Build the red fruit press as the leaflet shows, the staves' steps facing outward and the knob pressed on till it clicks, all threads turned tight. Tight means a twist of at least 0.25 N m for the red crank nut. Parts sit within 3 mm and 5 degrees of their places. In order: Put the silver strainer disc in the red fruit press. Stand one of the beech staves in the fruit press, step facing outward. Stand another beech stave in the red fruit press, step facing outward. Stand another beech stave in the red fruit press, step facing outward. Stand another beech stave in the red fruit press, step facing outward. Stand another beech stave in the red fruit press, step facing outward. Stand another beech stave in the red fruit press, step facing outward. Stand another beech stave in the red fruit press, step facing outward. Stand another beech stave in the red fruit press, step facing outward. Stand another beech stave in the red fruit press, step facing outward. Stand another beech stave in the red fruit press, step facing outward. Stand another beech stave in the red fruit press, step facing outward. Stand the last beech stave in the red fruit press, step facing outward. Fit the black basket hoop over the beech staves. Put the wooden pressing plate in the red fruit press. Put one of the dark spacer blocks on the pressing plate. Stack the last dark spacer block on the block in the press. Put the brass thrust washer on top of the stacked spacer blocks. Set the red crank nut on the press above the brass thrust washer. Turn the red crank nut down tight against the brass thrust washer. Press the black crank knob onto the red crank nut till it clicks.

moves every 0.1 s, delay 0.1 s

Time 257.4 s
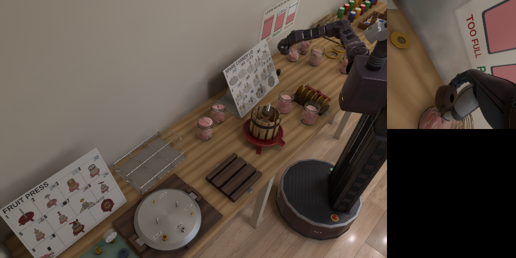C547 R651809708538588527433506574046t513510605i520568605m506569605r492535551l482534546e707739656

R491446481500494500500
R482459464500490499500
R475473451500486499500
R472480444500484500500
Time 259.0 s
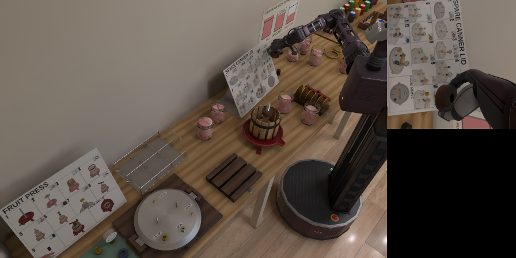C547 R616769642513588546401506515046t513510605i520568605m506569605r492535551l482534546e692724656

R472484443499484500500e460467481
R471484443500484500500
R471484442500483500500e462473475
R472485443499483500500e465473472
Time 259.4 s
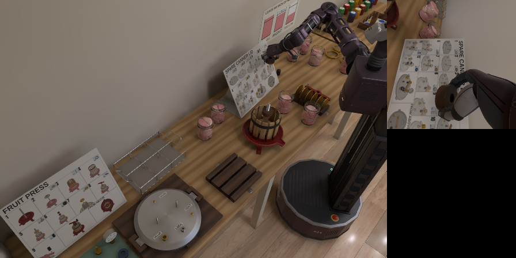C547 R603763619502588548400507493046t513510605i520568605m506569605r492535551l482534546e674710648

R473484443499484500500e467476471
R473484443499484501500e467483470
R475484442500484501500e469487469
R478484440500485501500e470488466
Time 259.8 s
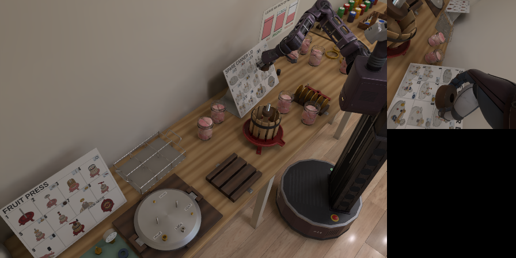C547 R593757599493588547404507473046t513510605i520568605m506569605r492535551l482534546e660701636

R486484439500488500500e473488463
R493484437499491500500e476487461
R501485436499495500500e479486458
R508485436500497501500e483483455
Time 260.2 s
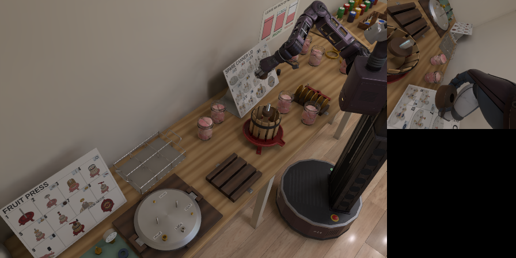C547 R586750571485588544411507456046t513510605i520568605m506569605r492535551l482534546e648695621

R513486436e491475448
R514489439e495477447
R513505449e492491454
R510525461e486506465
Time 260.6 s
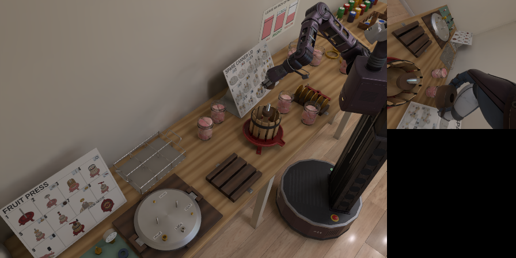C547 R589745549483588545411506454046t513510605i520568605m506569605r492535551l482534546e643687600

R505537479e485514479
R502538492e486516489
R501525499e492511497
Re497504500
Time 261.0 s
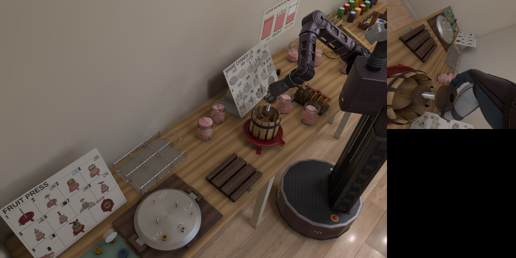C547 R592758538483588545411506454046t513510605i520568605m506569605r492535551l482534546e637691589

hold
hold
hold
R499505500
R497509501
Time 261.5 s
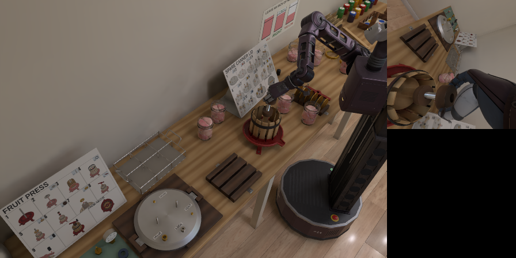C547 R592760538483588544411506454046t513510605i520568605m506569605r492535551l482534546e636692589

R498512501501500501500
R499514500
R501522499
R501529499
